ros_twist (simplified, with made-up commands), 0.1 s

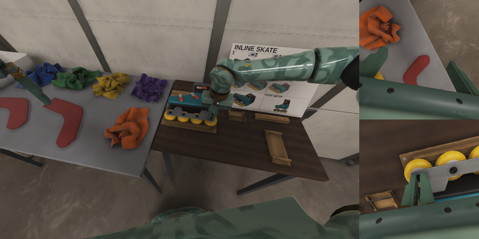R 483 -207 880, 0 -1 -100, 34 94 0, 6. L 398 320 1108, 0 0 -100, -45 89 0, 110. Base. Camera 159 -12 1316, 60 -10 -80, -16 -99 0

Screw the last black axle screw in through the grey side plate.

right_twist: {linear: {x: 0.000, y: 0.000, z: 0.000}, angular: {x: 0.00, y: 0.00, z: -1.84}}
right_gripper: {position: 0.000}
left_twist: {linear: {x: 0.000, y: 0.000, z: 0.000}, angular: {x: 0.00, y: 0.00, z: 0.00}}
left_gripper: {position: 0.110}
cmd_vel: {linear: {x: 0.000, y: 0.000}, angular: {z: 0.00}}
